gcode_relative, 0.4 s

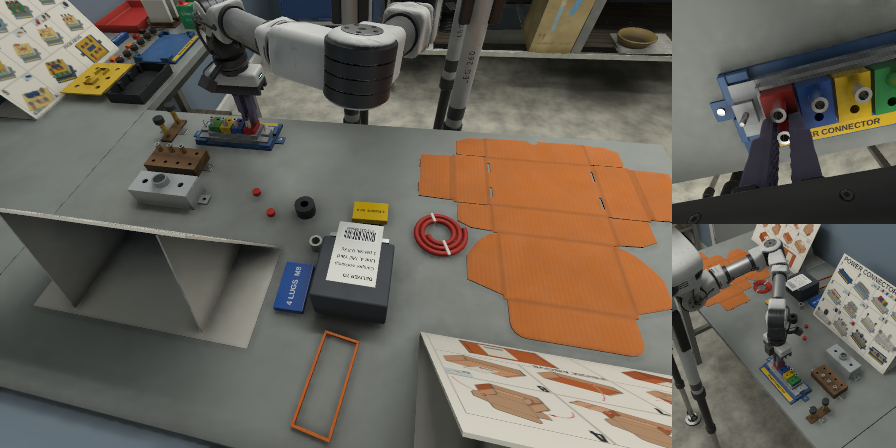R 379 -363 62, 0 -1 -100, -3 -100 1, 11. Base. Camera 996 -6 524, -57 -16 -81, -18 98 -7

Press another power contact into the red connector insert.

G91 G1 X0.1 Y0.0 Z16.6 A0.0 B0.0 C0.0 S0.0
